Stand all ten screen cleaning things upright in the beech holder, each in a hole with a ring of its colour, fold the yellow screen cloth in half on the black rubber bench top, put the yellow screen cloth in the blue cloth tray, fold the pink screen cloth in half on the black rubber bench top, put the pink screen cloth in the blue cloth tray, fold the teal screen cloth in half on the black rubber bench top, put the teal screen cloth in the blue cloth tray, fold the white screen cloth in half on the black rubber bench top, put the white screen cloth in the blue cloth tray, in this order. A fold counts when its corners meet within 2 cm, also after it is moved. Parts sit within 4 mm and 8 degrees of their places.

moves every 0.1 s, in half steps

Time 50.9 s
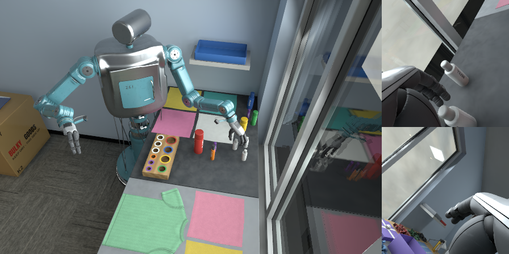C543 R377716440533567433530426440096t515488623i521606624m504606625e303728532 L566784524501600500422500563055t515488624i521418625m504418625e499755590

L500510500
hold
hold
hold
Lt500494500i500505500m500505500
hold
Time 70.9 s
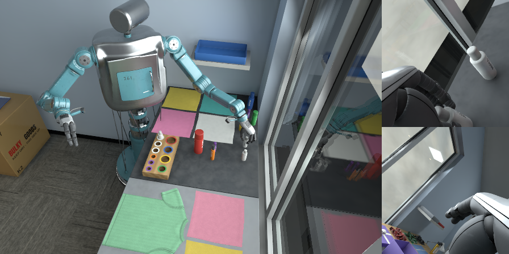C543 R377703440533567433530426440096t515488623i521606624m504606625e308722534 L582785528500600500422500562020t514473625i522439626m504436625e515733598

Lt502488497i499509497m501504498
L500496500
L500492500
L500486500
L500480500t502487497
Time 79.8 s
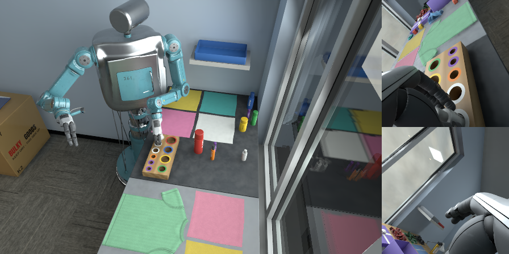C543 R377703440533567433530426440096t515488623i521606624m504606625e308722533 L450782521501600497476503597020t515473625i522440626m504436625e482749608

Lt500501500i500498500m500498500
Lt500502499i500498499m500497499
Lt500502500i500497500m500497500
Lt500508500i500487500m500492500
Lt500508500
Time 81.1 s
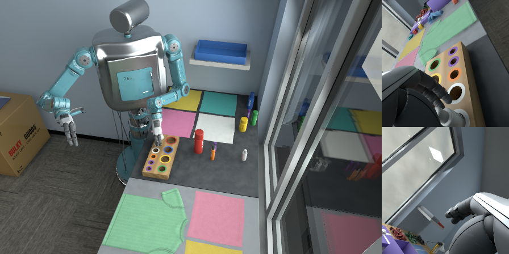C543 R377703440533567433530426440096t515488623i521606624m504606625e308722533 L450782521501600497476503597040t515481624i522425626m504426625e482749608

L500480500
L500470500m500499500
L503460498
L509456492e513494473
L523460481e522492464
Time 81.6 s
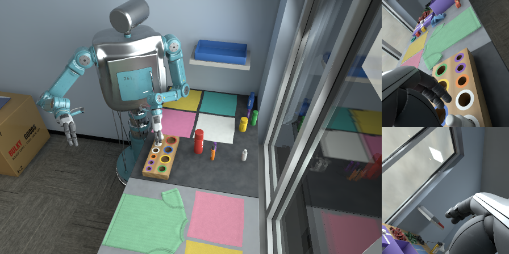C543 R377703441533567433530426440096t515488623i521606624m504606625e308722533 L451774521501600497475503597046t515484624i522423626m504423625e483749604

L538466471503498501500e524490463
L556474457503496501500
L568480450503496501500
L575484446503496501500
L576486447503496501500
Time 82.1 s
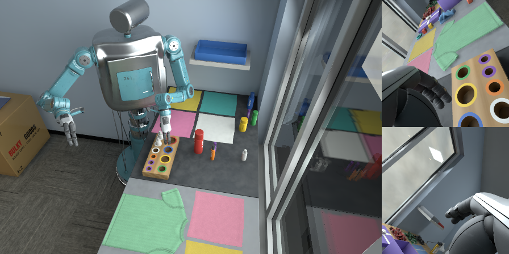C543 R377703440533567433530426440096t515488623i521606624m504606625e308722533 L466767510500600500473500596046t515484624i522423626m504423625e490746595

L577488449502494499500
L579488452500492500500
L580490454500490500500
L581490456500490500500
L581490456499490498500
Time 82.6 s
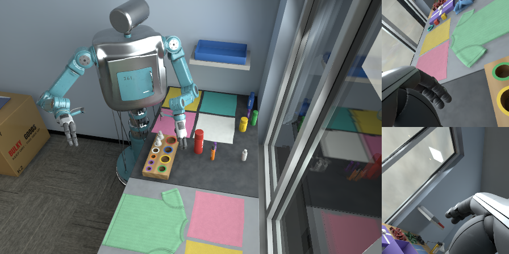C543 R377703440533567433530426440096t515488623i521606624m504606625e308722533 L487764498500600501466499594046t515484624i522423626m504423625e498740587

L582490458499490498500
L582492462499488498500
L584494468498488501500
L588496478498488501500
L591498487500486500500
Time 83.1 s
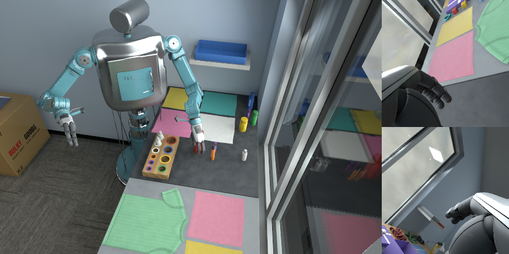C543 R377703440533567433530426440096t515488623i521606624m504606625e308722533 L509762490499600500457499590046t515484624i522423626m504423625e504735582

L593498493499486498500
L591500497499486498500
L593500498499486498500e531476497
L593502498500486500500
L592504503500486500500
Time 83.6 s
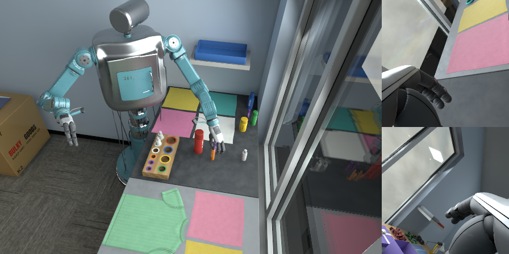C543 R377703440533567433530426440096t515488623i521606624m504606625e308722534 L534762490500600500446500584046t515484624i522423626m504423625e512729581

L587508511500486500500
L587512521499486498500
L585518526499488498500
L588520530499488498500
L586520528500488500500
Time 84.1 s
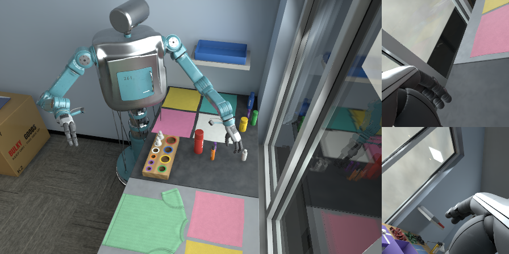C543 R377703440533567433530426440096t515488623i521606624m504606625e308722534 L554765495500600500437500578046t515484624i522423626m504423625e517725583

L585520529500488500500
L581522527500490500500
L566530522500490500500
L546540516
L524550508501496497500
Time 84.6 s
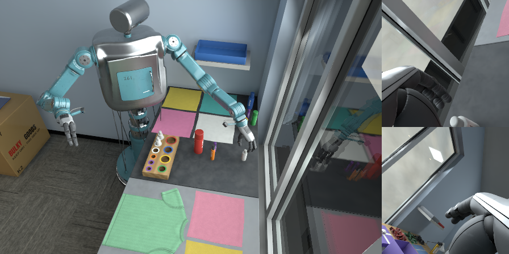C543 R377703440533567433530426440096t515488623i521606624m504606625e308722534 L575773502499600500430499571046t515484624i522423626m504423625e521721582

L509550504
L502546499
L500536500
L500524500
L500516500
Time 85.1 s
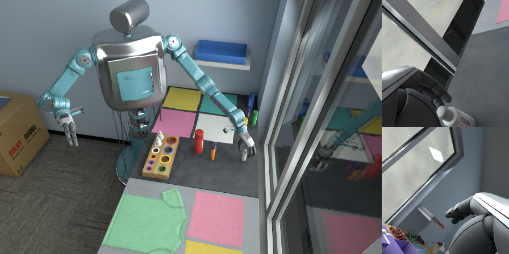C543 R377703440533567433530426440096t515488623i521606624m504606625e308722534 L576784503500600500429500570046t515484624i522423626m504423625e519721578

hold
hold
hold
Lt500495500i500506500m500505500
hold
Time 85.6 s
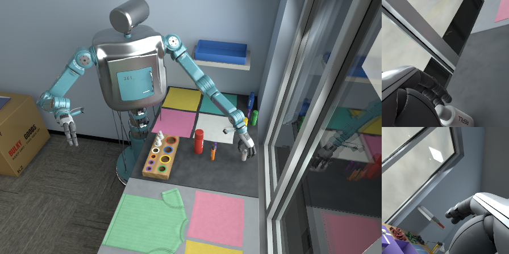C543 R377703440533567433530426440096t515488623i521606624m504606625e308722534 L576785503500600500429500570042t515482624i522426626m504425625e518720578

Lt500495500i500506500m500505500
Lt500496500i500507500m500505500
Lt500496500i500507500m500505500
Lt500496500i500507500m500505500
Lt500496500i500507499m500505500
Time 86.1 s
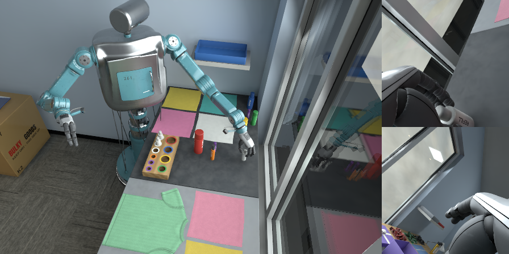C543 R377703440533567433530426440096t515488623i521606624m504606625e308722534 L576785503500600500429500570027t516476624i522436626m504432625e518720578

Lt500496500i500507499m500505500
Lt499500500i499502500m500505500
Lm500505500
Lm500505500
Lt500497499i500503499m500500499
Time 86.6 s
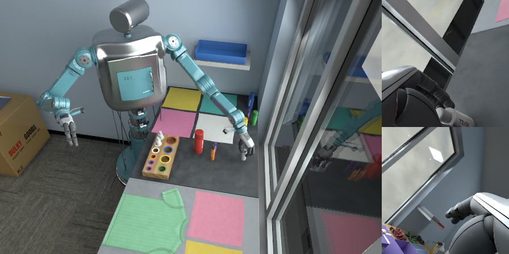C543 R377703440533567433530426440096t515488623i521606624m504606625e308722534 L576785503500600500429500570024t515477625i521438626m504438626e519720578

Lt501491498i500506498m500500499
Lt501486497i500508497m500502498
Lt501486497i500508498
Lt501490498i500507498m500503499
hold
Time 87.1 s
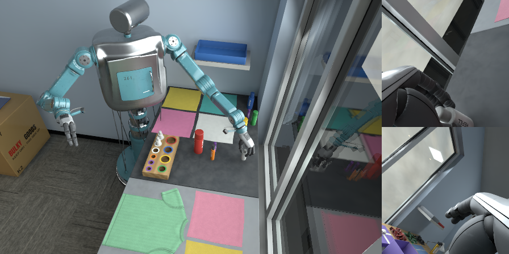C543 R377703440533567433530426440096t515488623i521606624m504606625e308722534 L576785503500600500429500570021t515474624i522439626m504437625e518720578

hold
L500496500i499507498
L500492500
L500486500
L500480500
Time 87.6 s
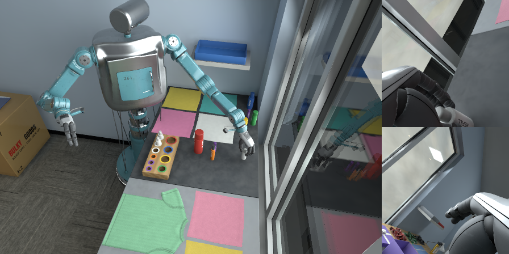C543 R377703440533567433530426440096t515488623i521606624m504606625e308722534 L576783503500600500429500570021t515474624i521439626m504437625e519721578

L500472500
L500468500
L500472500
L500476500
L500482500
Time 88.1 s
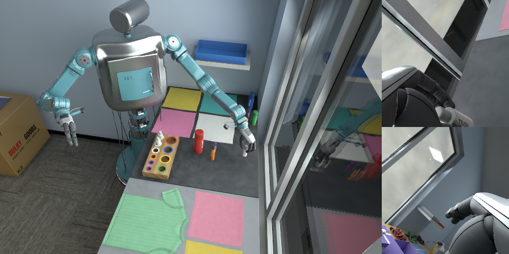C543 R377703440533567433530426440096t515488623i521606624m504606625e308722534 L576776503500600500429500570021t515474624i521439626m504437625e520721581

L500488500
hold
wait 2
L496500498
L492498495500502500500
L483496492
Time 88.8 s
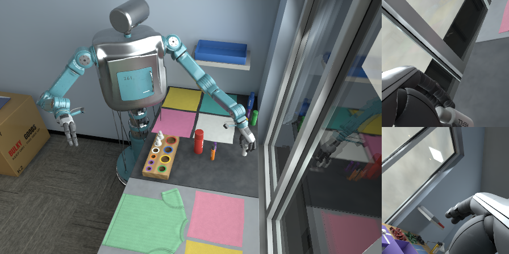C543 R377703440533567433530426440096t515488623i521606624m504606625e308722534 L576775502500600500429500571021t515474624i521439626m504437625e520721581

L474494486500504500500
L464490480498506501500
L456488476498506501500
L446486470500506500500
L436484467500508500500
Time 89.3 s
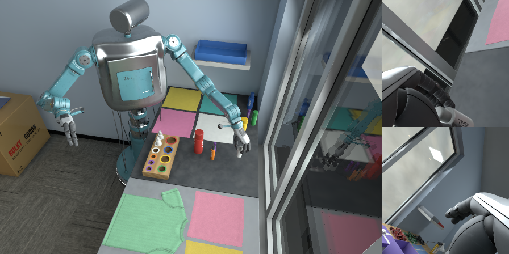C543 R377703440533567433530426440096t515488623i521606624m504606625e308722534 L566772496500600500433500574021t515474624i521439626m504437625e518723580

L429482462501510502500
L425482460501510502500
L421482465500512500500
L418486471500512500500e482512495
L414492481500512500500
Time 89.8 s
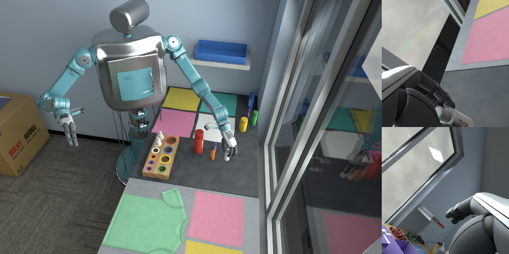C543 R377703440533567433530426440096t515488623i521606624m504606625e308722533 L548768488500600500439500579021t515474624i521439626m504437625e512726576

L413496489500512500500
L410498496501514502500
L409500498501514502500
L409500498498514501500
L409500498498514501500
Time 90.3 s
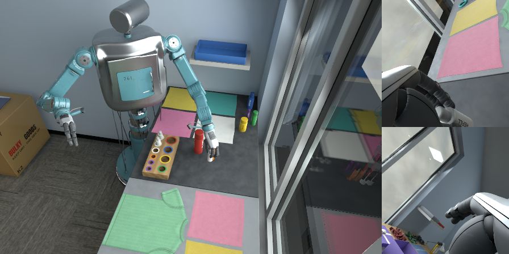C543 R377703440533567433530426440096t515488623i521606624m504606625e308722533 L522767485500600500450500587021t515474624i521439626m504437625e506732578

L410500500500514500500
L411502505501512502500
L413502512501510502500
L413502520500510500500
L417502529500510500500
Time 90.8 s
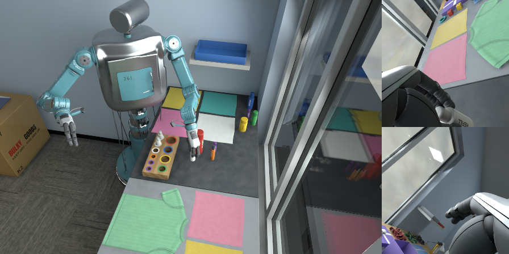C543 R377703440533567433530426440096t515488623i521606624m504606625e308722533 L501767486500600500459500591021t515474624i521439626m504437625e498737579

L415502535500508500500
L418504538500506500500
L418504538501506502500e480516520
L419504540501506502500e497506514
L421504540502506499500t503490498i499508497e494506513
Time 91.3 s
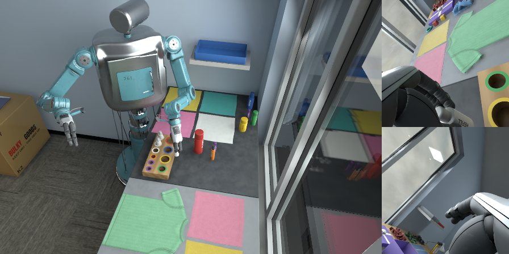C543 R377703440533567433530426440096t515488623i521606624m504606625e308722533 L477768495499600499465500594021t515474624i521439626m504437625e492741584

L420504541t503488498i499509497m500504499e489506509
L419504540500502500500t502490498i499508497m500503499e486506504
L424504536e480510506
L432504534500500500500t501488497e469512508
L443504529499500498500t501490498i500507498e469512508
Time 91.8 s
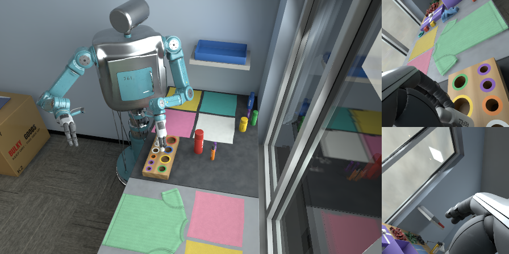C543 R377704440533567433530426440096t515488623i521606624m504606625e308722534 L457769505501600499467501594021t516475624i521439625m504438625e487744586

L451506524e475510509
L464510518
L476512511
L489514505
L497510502
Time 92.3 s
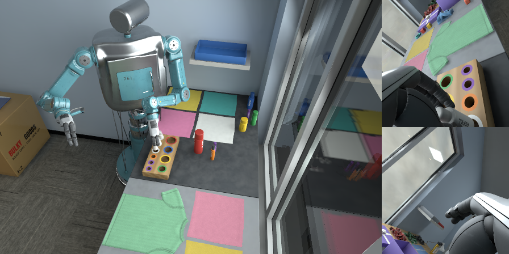C543 R377703440533567433530426440096t515488623i521606624m504606625e308722533 L448772508501600499467501594021t516475624i521439625m504438625e483745588

L500506500
hold
hold
hold
L500500500499500498500
L500504500498500497500t500490498
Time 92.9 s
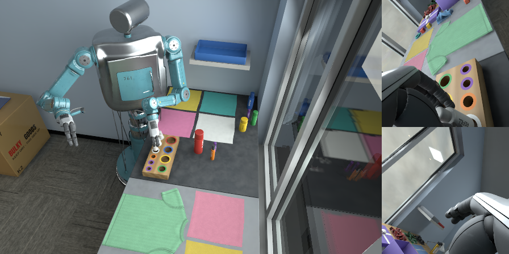C543 R377703440533567433530426440096t515488623i521606624m504606625e308722533 L448773508502600498467502594021t516475624i521439625m504438625e483746588

L500508500
L502508499499500498500
L502508499
L500510500
L500512500
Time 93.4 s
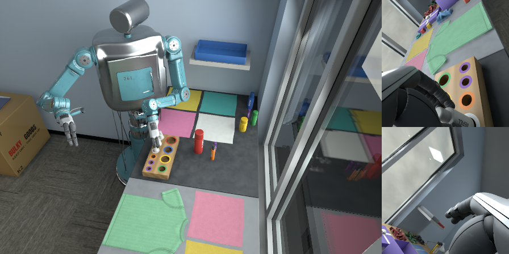C543 R377703440533567433530426440096t515488623i521606624m504606625e308722533 L448775508503600498467503594021t515475624i521439625m504438625e483746589

L500512500
L501512502
L500510500
L500510500
L500512500
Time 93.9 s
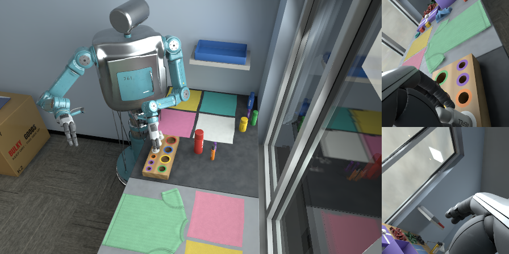C543 R377703440533567433530426440096t515488623i521606624m504606625e308722533 L448778508503600498467503594021t515475624i521439625m504438625e482746590

L500512500
L500510500
L500510500
L500512500
L500512500
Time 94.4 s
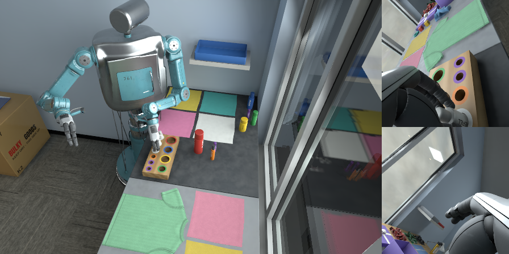C543 R377703440533567433530426440096t515488623i521606624m504606625e308722533 L448781508503600498467503594021t515475624i521439625m504438625e482746591

L500510500
L500510500
L501514502
L500500500t501489498i499508498
Lt501488497
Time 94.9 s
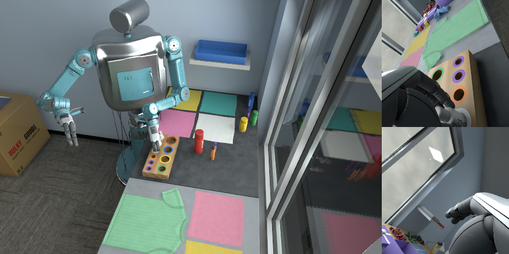C543 R377703441533567433530426440096t515488623i521606624m504606625e308722533 L448782508503600497467503594021t515474624i521439625m504438625e482746591

hold
hold
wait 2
L501500502t501492498i500506498
Lt500498500i500502500m500501500
Lt500501500i500499500m500499500
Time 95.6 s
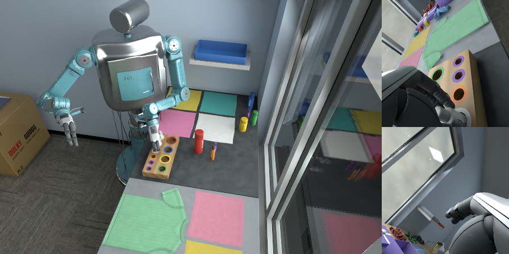C543 R377703440533567433530426440096t515488623i521606624m504606625e308722533 L448782508503600498467503594021t515474624i521439626m504437625e482747591

Lt500501500i500498500m500498500
Lt500501500i500498500m500497500
Lt500502500i500497500m500497500
Lt500506500i500492500m500493500
Lt501507500i500489500m500491500
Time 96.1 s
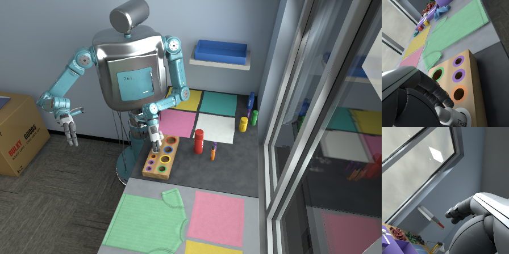C543 R377703440533567433530426440096t515488623i521606624m504606625e308722533 L448782508503600498467503594032t514479625i521432626m504431625e482747591

Lt501504500
Lt501500500
Lt500499500i500499499
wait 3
L500498500t500499500m500501500
L500494500
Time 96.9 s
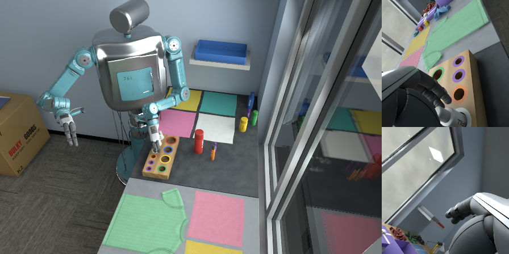C543 R377703440533567433530426440096t515488623i521606624m504606625e308722533 L448782508503600498467503594040t515481625i521426625m504426625e482747591

L500490500
L500480500
L500470500
L503460498
L510454494
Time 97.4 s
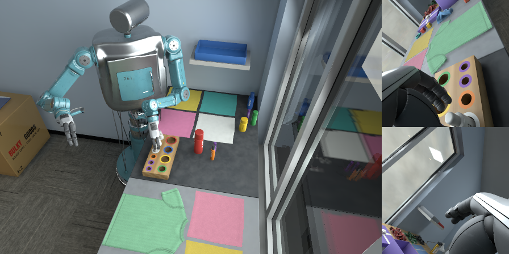C543 R377703440533567433530426440096t515488623i521606624m504606625e308722533 L449774508503600498467503594039t515480625i521426625m504427625e482746590

L526458486501502502500
L544466477
L565472468503504501500
L576478464504504502500
L581482460502504503500
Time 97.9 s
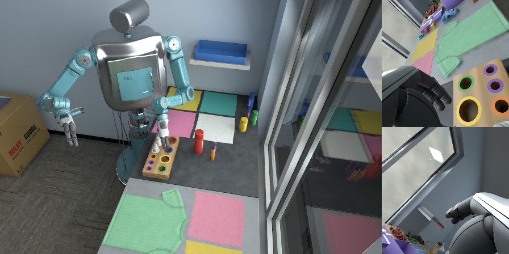C543 R377703440533567433530426440096t515488623i521606624m504606625e308722533 L464767501501600500470501595039t515480625i521426625m504427625e490743585

L584484461501506502500e554474485
L587486469501506502500
L589488477500506500500
L590492481500506500500
L591492483500508500500
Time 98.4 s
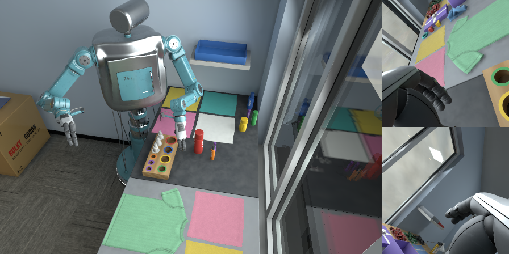C543 R377703440533567433530426440096t515488623i521606624m504606625e308722533 L487763495500600500476500597039t515480625i521426625m504427625e503737584

L592492484500508500500
L593494486500506500500
L591496494500506500500
L590498507
L588500520500504500500
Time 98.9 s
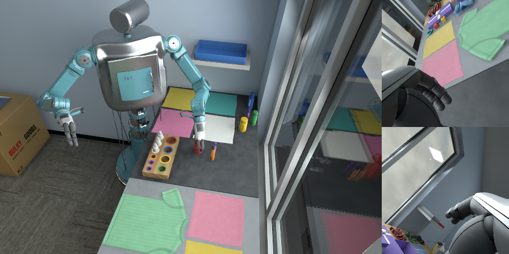C543 R377703440533567433530426440096t515488623i521606624m504606625e308722533 L511762495500600501481499598039t515480625i521426625m504427625e514730588

L586502528500504500500
L584506532
L578512529500502500500
L556528521
L534546512499502498500
